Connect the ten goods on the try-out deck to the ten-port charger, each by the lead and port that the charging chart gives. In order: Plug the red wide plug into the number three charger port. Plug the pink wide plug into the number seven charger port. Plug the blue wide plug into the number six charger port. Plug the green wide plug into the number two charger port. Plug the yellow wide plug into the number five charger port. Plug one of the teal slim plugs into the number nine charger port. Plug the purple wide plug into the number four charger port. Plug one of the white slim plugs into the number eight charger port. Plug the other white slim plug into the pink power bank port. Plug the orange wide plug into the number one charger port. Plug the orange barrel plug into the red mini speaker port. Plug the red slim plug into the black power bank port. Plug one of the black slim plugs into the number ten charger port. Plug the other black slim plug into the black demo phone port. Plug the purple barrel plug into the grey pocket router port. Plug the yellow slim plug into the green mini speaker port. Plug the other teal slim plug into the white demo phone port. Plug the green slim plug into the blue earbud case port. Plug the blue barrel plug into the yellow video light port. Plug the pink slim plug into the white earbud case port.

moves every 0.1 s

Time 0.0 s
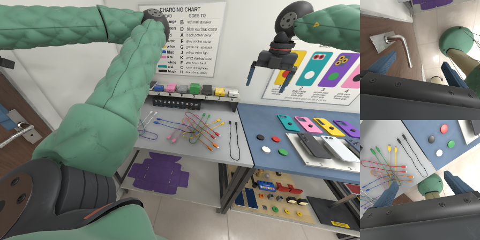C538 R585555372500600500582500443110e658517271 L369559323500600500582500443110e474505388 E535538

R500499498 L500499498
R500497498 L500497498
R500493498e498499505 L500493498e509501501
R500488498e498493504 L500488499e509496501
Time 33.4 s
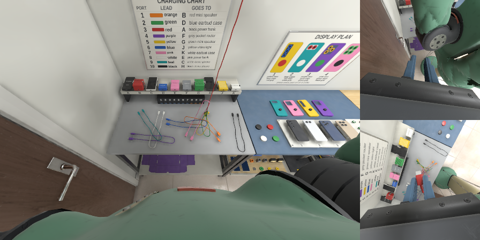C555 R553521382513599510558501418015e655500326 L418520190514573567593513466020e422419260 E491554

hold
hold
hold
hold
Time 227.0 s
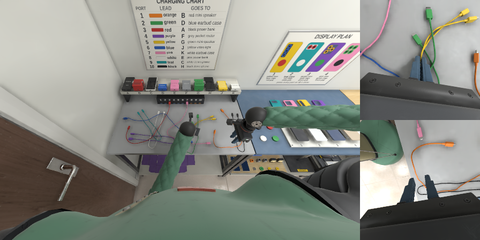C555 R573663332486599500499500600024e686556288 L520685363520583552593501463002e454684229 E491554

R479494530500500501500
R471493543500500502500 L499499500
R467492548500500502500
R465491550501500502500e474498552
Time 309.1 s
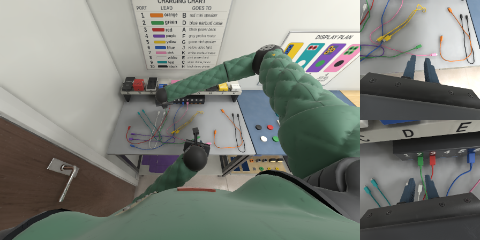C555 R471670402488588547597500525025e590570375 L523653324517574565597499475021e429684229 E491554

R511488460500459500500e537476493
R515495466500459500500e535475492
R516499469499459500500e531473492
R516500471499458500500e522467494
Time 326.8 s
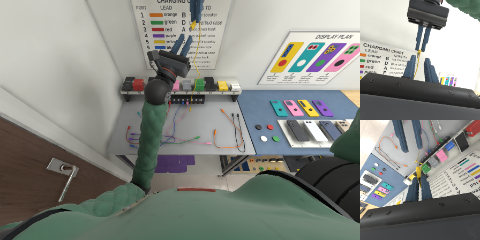C555 R513540385507599514413500550008e627478337 L505547371544454577587500450021e448677268 E491554

L501497506504506502500
L502495514508511503500
L501493516506508502500
L503492512
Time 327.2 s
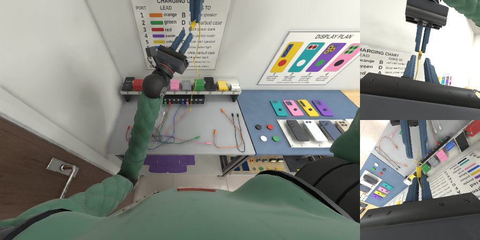C555 R513540385507599514413500550008e627478337 L506545376553450569581506442021e430673278 E491554

L507492506
L508492503
L505494502
L502495502
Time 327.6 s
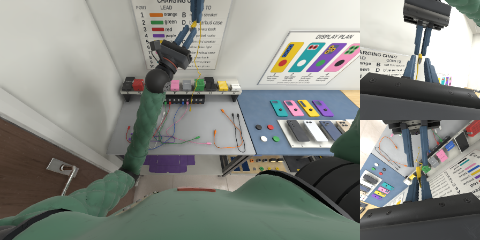C555 R513539384507599514413499550008e628478336 L509543379553450568581507442021e433671282 E491554

L499497502
L499497502
hold
hold
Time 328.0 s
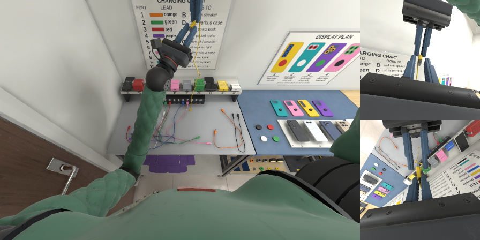C555 R513540384508599514413500550008e628478336 L509542380553450568581507442021e434670283 E491554

hold
L500498498500500500479
hold
hold
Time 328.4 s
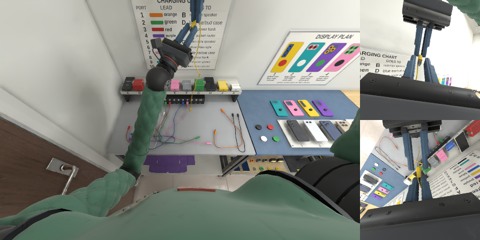C555 R513540384507599514413499550008e628478336 L510542380553450568581507442011e434670284 E491554

hold
hold
hold
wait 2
R499498498500499500522
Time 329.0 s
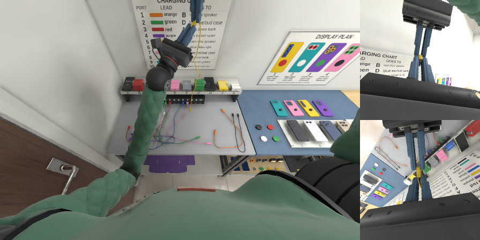C555 R513540384507599514413499550008e628478336 L510542380553450568581507442008e434670283 E491554

hold
hold
hold
hold
hold
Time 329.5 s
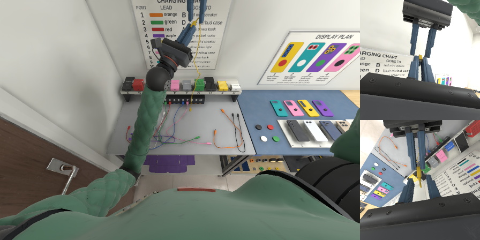C555 R513539384507599514413499549030e628478336 L510542380553450568581507442008e434670283 E491554

R499499498500501500500 L499499498506495508500
R498499498499502501500 L499499498518484522500
R497500497499503503500 L498498499526476533500
R496500496498504504500 L498498499528473536500
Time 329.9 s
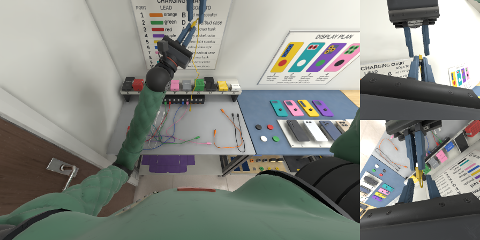C555 R512540384506599513414498551030e628479337 L509542380553450568584541464008e421666289 E491554

R496500495497504505500 L499499498528474536500
R497500495497504506500 L500499497529474536500
R498499495498504505500 L500498498529474536500e456473521
R498499495498503504500 L500498498528474536500
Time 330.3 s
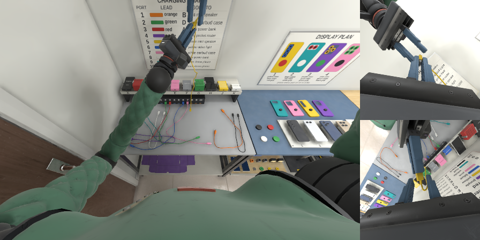C555 R512541383499600509418494557030e631482336 L510542380553450568552583520008e403656297 E491554

R497499497499502503470 L499499498522480528500
R498498500501499499500 L497499501500499500500
hold
L498500500500500500500
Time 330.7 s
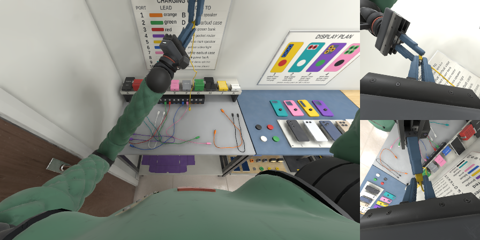C555 R511541383498600509418494557016e631482337 L509542380553450569548584524008e402656297 E491554

L499499499
hold
L499499499500500500500
L498499499e507504497
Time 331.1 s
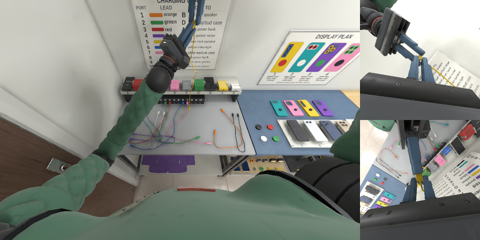C555 R511541383498600509418493557016e631482337 L510542380553450568548584524008e401656298 E491554

Le511507495
hold
hold
hold
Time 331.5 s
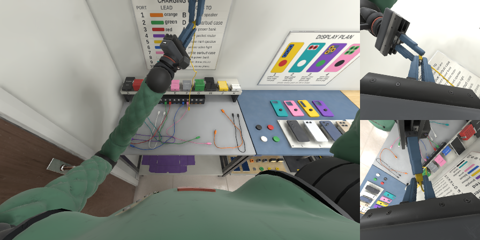C555 R512541383498600509418494557016e632482336 L510542380553450568548584524008e405658296 E491554

hold
R499498498
hold
hold
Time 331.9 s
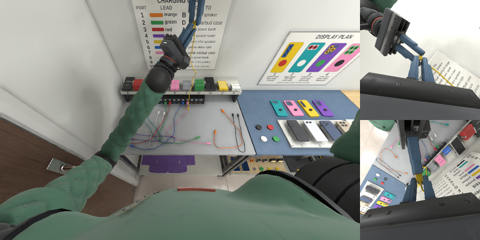C555 R512541383498600509418494557016e632482336 L510542380553450568548584524008e404658296 E491554

L499498498
hold
hold
hold
hold
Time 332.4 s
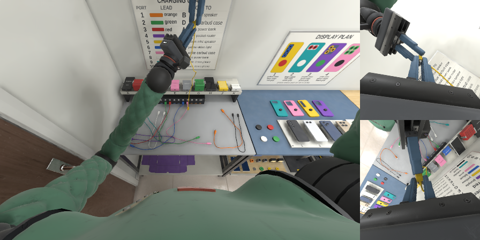C555 R512541383498600509418494557016e632482336 L510542380553450568548584524008e405658296 E491554

R499498498500500500513
hold
hold
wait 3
R498499499
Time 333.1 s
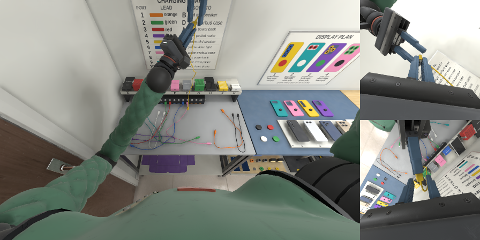C555 R512540382498600509418494557029e632482336 L510542380553450568548584524008e405658296 E491554

Le513508494
Le526515488
Le532517486
Le533516486
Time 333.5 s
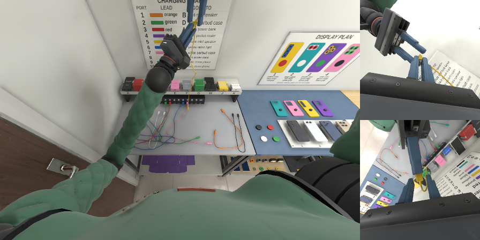C555 R512541383498600508418494557029e632482336 L510542380553450568548584524008e413663292 E491554

Le533514486
Le534513486
L498499499e534512487
Le536511487
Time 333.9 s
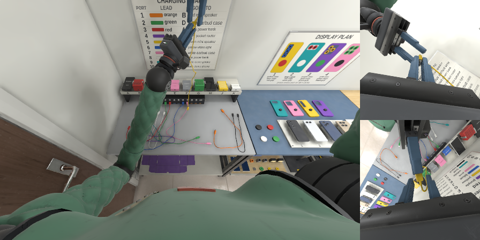C555 R512541383498600509418494557029e631482337 L510542380553450568548584524008e428669286 E491554

Le530507489
R499498498
hold
hold
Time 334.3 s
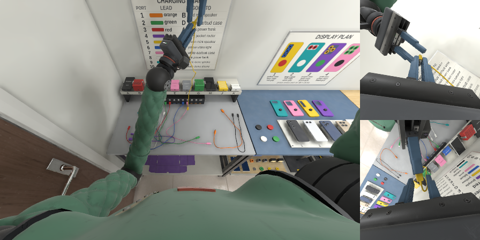C555 R511541383498600509418494557029e631482337 L510542380553450568548584524008e436671283 E491554

hold
R499498498498502497500
R500498498496504494500
R499498498494506491500
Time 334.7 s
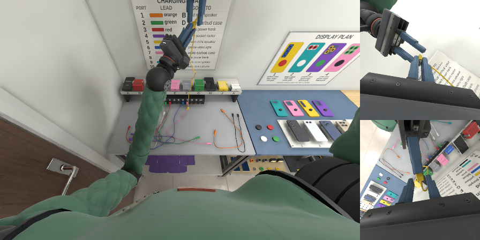C555 R512541383502600506419499559029e629481338 L510542380553450568548584524008e436671283 E491554

R498498497492507490500
R499498498492507490500
R500499498493506491500
R500498498495504493500
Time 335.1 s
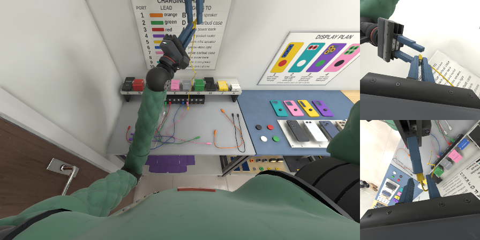C555 R512541382517598494427517566029e620477341 L510542380553450568548584524008e436671283 E491554

R500498498497503496500e488498505
hold
hold
R498498498
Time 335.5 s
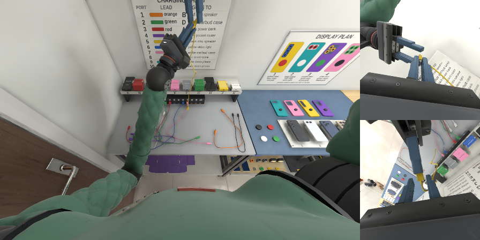C555 R512540382520598490429521567029e618475341 L510542380553450568548584524008e436671283 E491554

R498498498500500500470
hold
hold
hold
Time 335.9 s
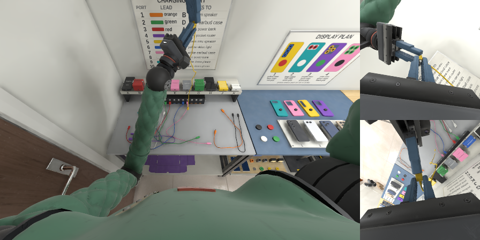C555 R512540382520598490429521567015e618475341 L510542379553450568548584524008e436670283 E491554

hold
hold
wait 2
L498499499500499500513
hold
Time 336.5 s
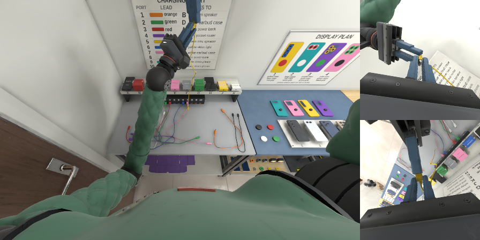C555 R512540382520598490429521567015e618475341 L510542380553450568548584524020e436670283 E491554

hold
hold
L497500496
L493504491
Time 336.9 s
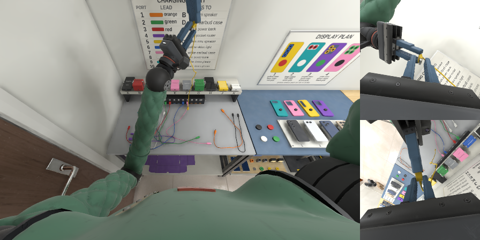C555 R512540382520598490429521567015e618475341 L509542379553450568548584524021e436671282 E491554

L487509484
L481514476e478510474
L483513478e480508476
L491506488e488503489
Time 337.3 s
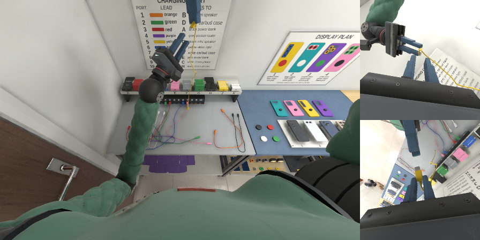C555 R512540382520598490429521567015e618475341 L503548371553450569548584524021e429675273 E491554

Le495499500
hold
hold
hold
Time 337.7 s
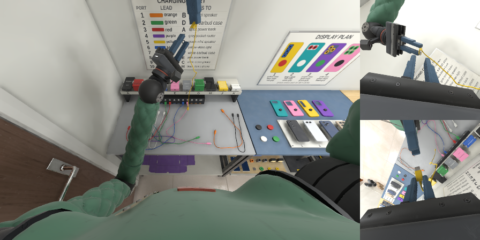C555 R512541382520598490429521567015e618476341 L503548371553450569548584524021e428675272 E491554

hold
R497497497 L497498497
hold
hold
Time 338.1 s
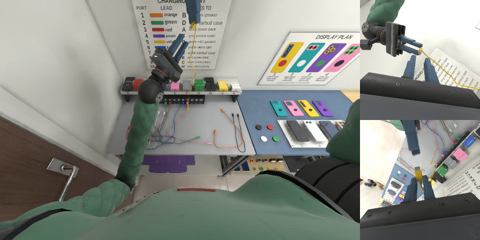C555 R512540382520598490429521567015e618475341 L503548371553450569548584524021e428675272 E491554

hold
L507519500491502501500
L515539501481504502500e516508481
L518549498476505502500e523510476
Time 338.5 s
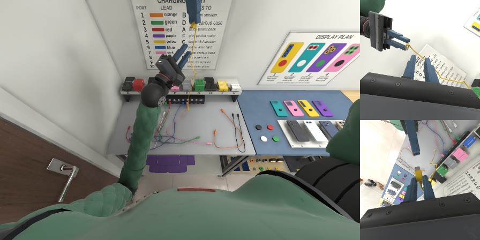C555 R512540382520598490429521567015e618476341 L507560372556464574547588507021e432677267 E491554

L518552495474504503500e523509476
L518559492472504504500e522508474
L517561489471503504500
L510539491481502503500
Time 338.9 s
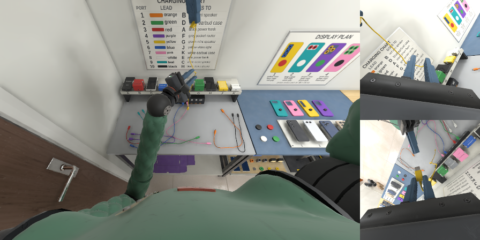C555 R512540382520598490429521567015e618476342 L515584369561497579543585470021e442681255 E491554

L503514496
hold
L499498499
hold
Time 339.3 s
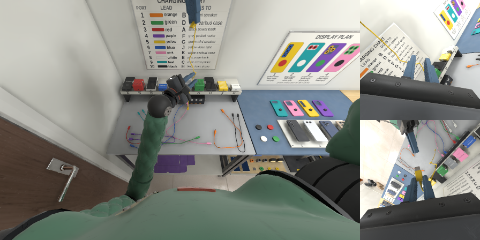C555 R512540383520598490429521567015e618476341 L515585369562499579542585468021e442681253 E491554

L500498498500500500500
L503514492493501502500
L510541482480502505500e511503486
L513561473473503510500e511503480
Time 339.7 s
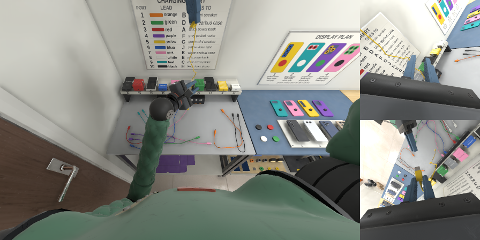C555 R512540382520598490429521567015e618476341 L518597364563517576537579451021e444682250 E491554

L513566466473504515500e503503485
L510565463479505520500e489502491
L507564463485505525500e479502495
L503563463490504527500e476501493
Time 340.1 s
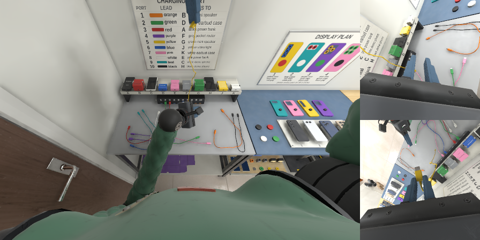C555 R512540383520598490429521567015e617476342 L522625349555555563511570429021e441683243 E491554

L499559463491501524500e481502486
L497553462491498520500e489502479
L496546461491495517500e495502475
L495540461492494514500e498502473
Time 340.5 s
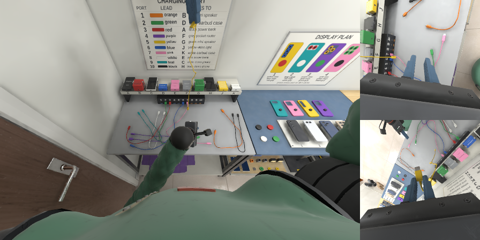C555 R512540383520598490429521567015e618476342 L521647333534575556495561421021e435684233 E491554

L494535462492493511500
L494525471494494508500
L496510486497497504500
hold
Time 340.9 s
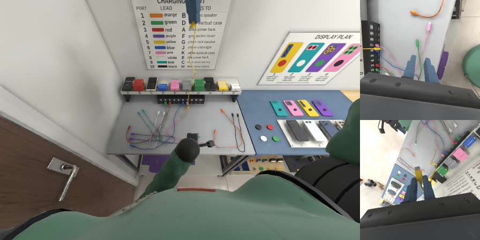C555 R512540383520598490429521567015e617476342 L520656324523582553495555417021e434684223 E491554

hold
L500499499
hold
hold
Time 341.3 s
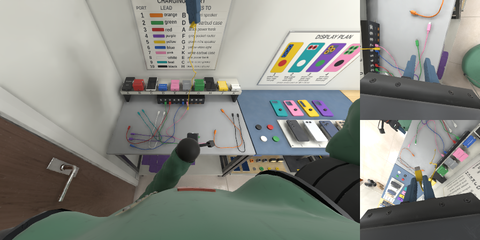C555 R512540383520598490429521567015e617476342 L520656324523582553495555417021e434684223 E491554

L500499499
hold
hold
hold
R507500494500505500500
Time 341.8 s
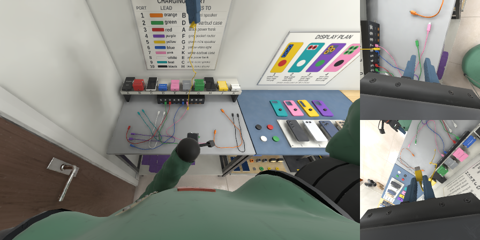C555 R512540383520598490429521567015e617476342 L520656324523582553495555417021e435684223 E491554

R514501490500512501500
R519501487501524503500e524504487
R519501488501535505500e528503483
R516501489502539505500e528504482
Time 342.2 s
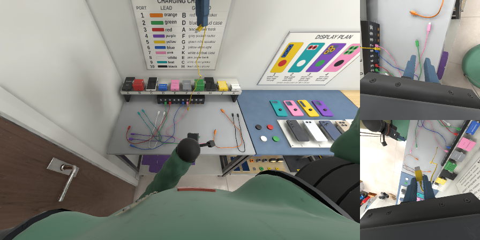C555 R519541379512598486454518587015e628477336 L520656324523582553495555417021e435684223 E491554

R515501489502541505500e528504480 L499499499
R520501486503541504500e534506474
R527501483504541504500e540508467
R531501481504540504500e545522470
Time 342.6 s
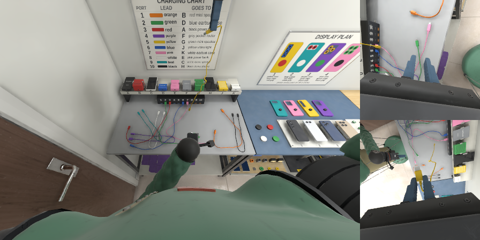C555 R528543374496599488511512599015e643478324 L520656324523582552495555417021e434684223 E491554

R531500481505540503500e544528472
R530501483505539502500e540532476
R528501483505541501500e535530476
R526501483505540500500e530527477
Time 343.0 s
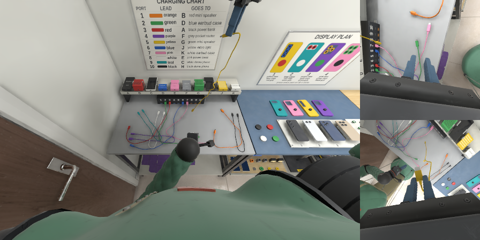C555 R541544367489599500564507576015e660491312 L519656325523582553495555417021e433685224 E491554

R526500483505540499500e527528479
R528501482505538498500e525527479
R530501482504535498500e524532482
R529501483503523498500e523533483
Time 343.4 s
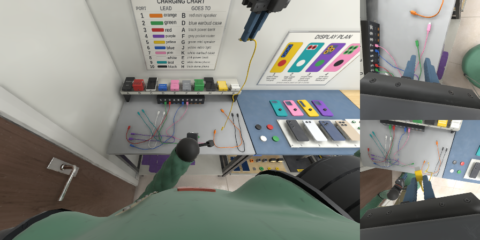C555 R554545360494599513595502531015e671502303 L519656325523582553495555417021e434685224 E491554

R528502484501513499500e520530481
R522500487
R517498488
R515498489
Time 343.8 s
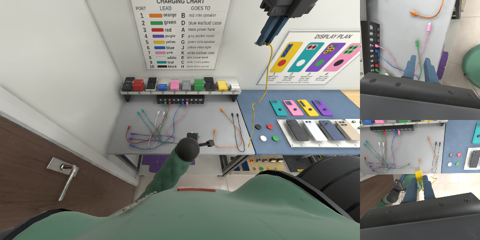C555 R564545355496599514598501520015e677512296 L519656325523582553495555417021e433685224 E491554

R516498489
R515498490
R514499491
R508499494
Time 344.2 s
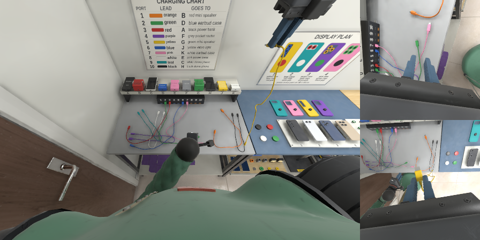C554 R571545352496599514598501520015e682520290 L519656325523582553495555417021e433685224 E491554

hold
hold
hold
hold
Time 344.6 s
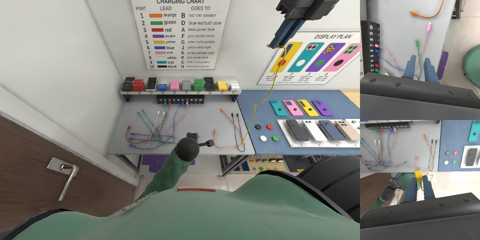C555 R572545351496599514598501520015e682521290 L519656325523582553495555417021e433685224 E491554

hold
R500499498
R501499498
hold
